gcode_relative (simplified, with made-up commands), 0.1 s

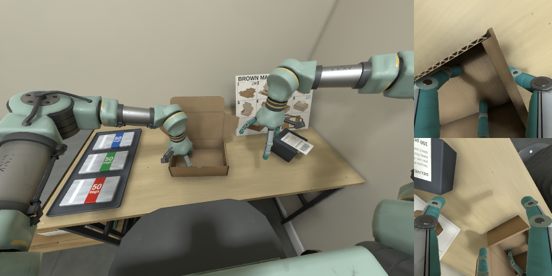R 448 -273 138, 0 1 -100, -32 95 0, 142, tips 0 -82 147, 71 41 147, -71 41 147. L 475 44 17, 0 -2 -100, 9 100 -2, 88, tips 0 53 146, 46 -25 146, -45 -25 147. Base. Camera 103 -12 531, 69 -9 -72, -13 -99 0

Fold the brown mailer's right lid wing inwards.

T1 G91 G1 X12.4 Y0.6 Z0.1 A0.1 B0.3 C0.4 S142.1
T2 G91 G1 X0.0 Y0.0 Z0.0 A0.0 B0.0 C0.0 S89.6
T2 M100 (index) 0.0 -1.2 -0.1
